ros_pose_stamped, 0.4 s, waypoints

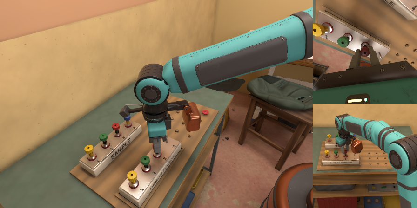R 785 151 821, 0 0 -100, 42 -91 0, 25. Camera 646 530 1279, 27 -76 -59, -95 -30 -4
pose: {position: {x: 0.7849, y: 0.1513, z: 0.8208}, orientation: {x: 0.977, y: 0.213, z: 0.002, w: 0.000}}
gripper: {position: 0.0253}

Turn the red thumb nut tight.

pose: {position: {x: 0.7848, y: 0.1514, z: 0.8215}, orientation: {x: 0.978, y: 0.210, z: 0.002, w: 0.001}}
gripper: {position: 0.0403}
